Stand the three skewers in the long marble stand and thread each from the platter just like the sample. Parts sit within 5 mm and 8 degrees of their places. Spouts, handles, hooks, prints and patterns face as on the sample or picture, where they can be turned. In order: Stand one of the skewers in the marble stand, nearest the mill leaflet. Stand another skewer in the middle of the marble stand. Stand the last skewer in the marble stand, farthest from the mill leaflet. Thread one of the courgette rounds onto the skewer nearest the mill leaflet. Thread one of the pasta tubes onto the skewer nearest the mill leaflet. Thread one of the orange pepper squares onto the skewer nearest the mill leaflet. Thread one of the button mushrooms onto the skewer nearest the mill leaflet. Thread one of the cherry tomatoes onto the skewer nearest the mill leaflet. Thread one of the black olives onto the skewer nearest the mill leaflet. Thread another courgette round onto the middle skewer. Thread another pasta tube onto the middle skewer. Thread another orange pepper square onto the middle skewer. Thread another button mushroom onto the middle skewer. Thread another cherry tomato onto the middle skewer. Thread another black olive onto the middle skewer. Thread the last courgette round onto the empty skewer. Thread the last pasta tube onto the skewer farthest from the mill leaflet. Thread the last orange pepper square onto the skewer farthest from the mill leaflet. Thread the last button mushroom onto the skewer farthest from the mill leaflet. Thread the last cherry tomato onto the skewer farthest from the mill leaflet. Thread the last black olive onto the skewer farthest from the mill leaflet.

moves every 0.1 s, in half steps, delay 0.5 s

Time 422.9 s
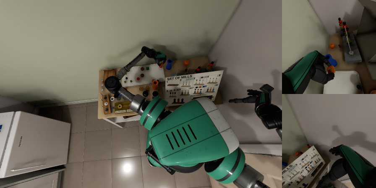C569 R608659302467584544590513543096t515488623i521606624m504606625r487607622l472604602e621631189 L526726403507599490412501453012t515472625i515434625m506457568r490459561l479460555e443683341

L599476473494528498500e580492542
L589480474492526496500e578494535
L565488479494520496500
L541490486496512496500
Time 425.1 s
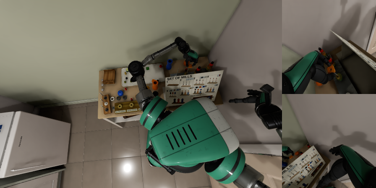C569 R608659302467584544589513543096t515488623i521606624m504606625r487607622l472604602e621631189 L573715388500598479400499496012t515472625i515434625m506457568r490459561l479460555e476683362

hold
hold
L498506500t500494499i500506499r500499499l500500499
L498508500t501493498i501507498m500499498r500499498
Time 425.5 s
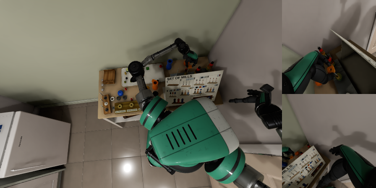C569 R608659302467584544589513543096t515488623i521606624m504606625r487607622l472604602e621631189 L573717388500598479400499496012t515472625i515434625m506457568r490459561l479460555e475684362

Lt500492498i501508498r500499498l500500498
Lm500500497r500499498l500499498
Lm500500498r500499498
hold
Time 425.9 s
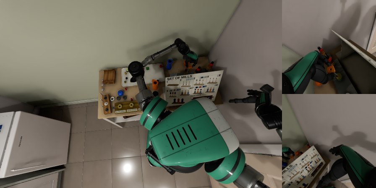C569 R608659302467584544589513543096t515488623i521606624m504606625r487607622l472604602e621631189 L573718388500598479400499496012t515472625i515434625m506457568r490459561l479460555e475684362

Lt500492498m500499499r500500499l501500499
Lt500491498i501508498m500499498r500500499
Li501509498r500499498l500500499
hold
hold
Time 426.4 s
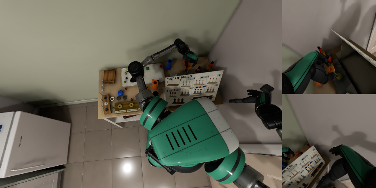C569 R608659302467584544589513543096t515488623i521606624m504606625r487607622l472604602e621631189 L573718388500598479400499496012t515472624i515434625m506455565r490458558l478459552e475684362

L500506500
hold
hold
hold
L500506500
L500508500
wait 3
L500508500
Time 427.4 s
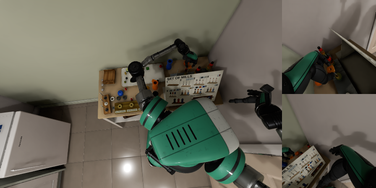C569 R608659302467584544589513543096t515488623i521606624m504606625r487607622l472604602e621631189 L573718388500598479400499496012t515472624i515435625m506455563r490457556l478459551e475684362

hold
L500508498
L500510498
hold
L498510500
hold
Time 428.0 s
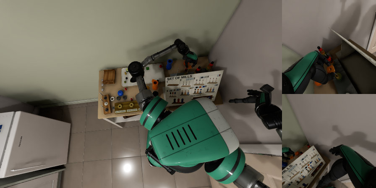C569 R608659302467584544589513543096t515488623i521606624m504606625r487607622l472604602e621631189 L573719388500598479400499495012t515472624i515435625m506455563r490457556l478459551e475685362

L500508500
L500508500
hold
hold
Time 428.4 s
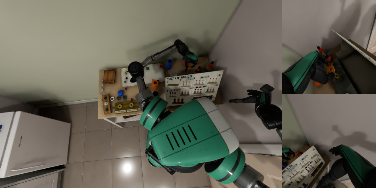C569 R608659302467584544589513543096t515488623i521606624m504606625r487607622l472604602e621631189 L573720388500598479400499495012t515472624i515435625m506455563r490457556l478459551e475685362

hold
L500508500
L500512500
L500516500
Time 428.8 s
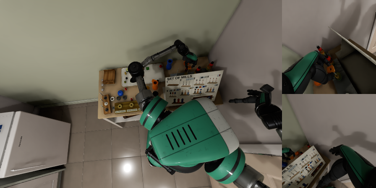C569 R608659302467584544589513543096t515488623i521606624m504606625r487607622l472604602e621631189 L573720388500598479400499495012t515472624i515435625m506455563r490457556l478459551e475685362

L500520500
L498526500
L498530500
L500530500
L500530500498500500500
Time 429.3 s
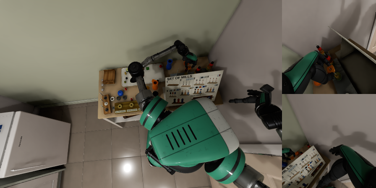C569 R608659302467584544589513543096t515488623i521606624m504606625r487607622l472604602e621631189 L573721388500598479400499495012t515472624i515435625m506455563r490457556l478459551e475685362

L500530500
L498530502496500500500
L498530502494500500500
L500532502494500500500
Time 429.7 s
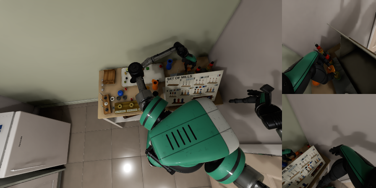C569 R608659302467584544589513543096t515488623i521606624m504606625r487607622l472604602e621631189 L573726388500598479400499495012t515472624i515435625m506455563r490457556l478459551e475687362

L500532500494500500500e504504502
L500530500494500500500
L498530502494500500500
L498530502494500500500
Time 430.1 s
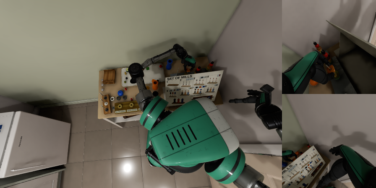C569 R608659302467584544589513543096t515488623i521606624m504606625r487607622l472604602e621631189 L573731388501597476400500495012t515472624i515435625m506455563r490457556l478459551e475689362

L498530502
L500530500498500502500
L500522498
hold
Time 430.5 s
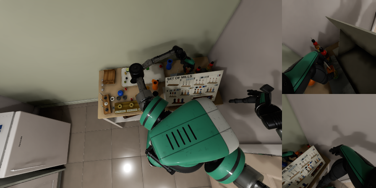C569 R608659302467584544589513543096t515488623i521606624m504606625r487607622l472604602e621631189 L573736388501596472400500495012t515472624i515435625m506455563r490457556l478459551e476690362

hold
hold
L500506500504500500500
L500508498506500500500
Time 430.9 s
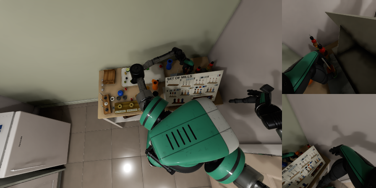C569 R608659302467584544589513543096t515488623i521606624m504606625r487607622l472604602e621631189 L573741388500596471400499495012t515472624i515435625m506455563r490457556l478459551e476692362

L500508498
hold
hold
L500504500t500495499i501504499
L500500500t499500500i500501500
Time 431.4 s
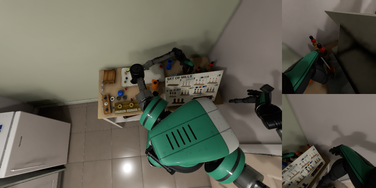C569 R608659302467584544589513543096t515488623i521606624m504606625r487607622l472604602e621631189 L573741388501596472400499495012t515472624i515435625m506455563r490457556l478459551e476692362

Lt500501500i500499500
Lt500502500i500498500
Lt500502500i500498500
Lt500502500i500497500
L499494512t500508500i500492500m500501504r500502503l500500501
L495486526t500512500i500489500m500500506r500501503l501503503
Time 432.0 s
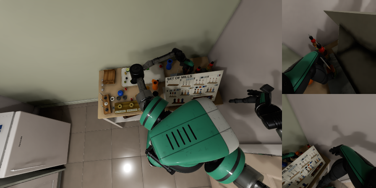C569 R608659302467584544589513543096t515488623i521606624m504606625r487607622l472604602e621631189 L573741388501596473400499495013t515472624i515434625m506455563r490457556l478459551e476692362

L480476543500492500500m500500506r500502507l501502505
L460470554500484502500m500500506r500500504l500501503
L432468545498474504500m500501505r500501502l500500502
L409470528498468504500m500501504r500500502l500500502
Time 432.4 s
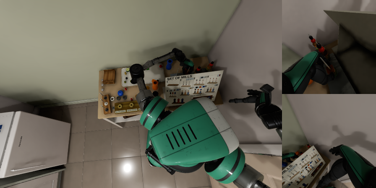C569 R608659302467584544589513543096t515488623i521606624m504606625r487607622l472604602e621631189 L573741388500596473400499495017t515475625i515431625m506455563r490457556l478459551e476692362

L398474513500464502500
L396476505500462502500
L396482497500462502500r500500502l501500502
L395486491498464502500
